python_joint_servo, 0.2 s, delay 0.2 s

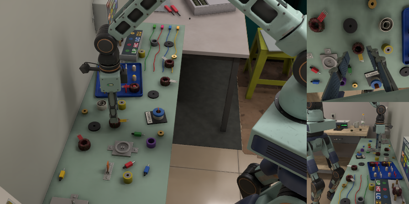R joints -9 53 16 87 -19 42 -8, 552 193 69, -1 0 -100, 66 -75 0, 50. Torso joints 376. Camera -100 834 933, 45 -59 -67, -79 -61 1
arm.servo_j([-0.158, 0.928, 0.286, 1.526, -0.337, 0.742, -0.136])
arm.gripper.move(0.050)
torso.move(0.376)

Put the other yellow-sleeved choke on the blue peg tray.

arm.servo_j([-0.167, 0.985, 0.270, 1.510, -0.348, 0.700, -0.132])
